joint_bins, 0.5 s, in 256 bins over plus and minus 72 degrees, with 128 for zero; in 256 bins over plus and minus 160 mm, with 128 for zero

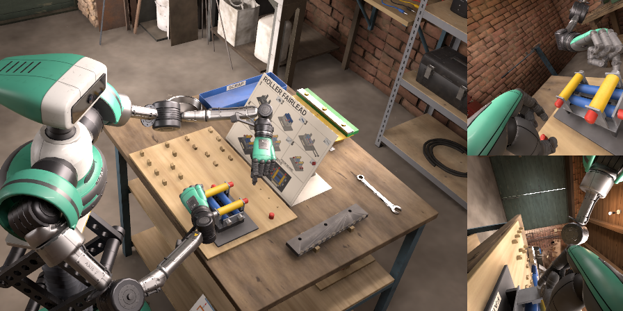R joints 49 19 -70 87 -59 48 58, 364 185 101, 18 78 -60, -74 51 44, 0, tips 21 44 80, 17 48 125, 6 44 75, -10 40 66, -23 39 59. L joints 52 37 -21 56 95 -97 -78, 539 282 130, -6 -29 -96, -14 95 -28, 17, tips 15 -24 124, 15 -69 125, 6 -43 74, -10 -40 66, -21 -39 59. Torso joints 299. Base. Camera 497 -1088 1417, -2 75 -66, 99 9 8

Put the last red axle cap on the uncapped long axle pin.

128 128 128 128 128 128 128 1 128 128 128 128 127 128 128 128 128 128 128 128 128 128 128 122 127 131 138 126 137 98 46 128 128 128 128 128 128 128 128 128 128 128 128 128 128 128 128 128 128 128
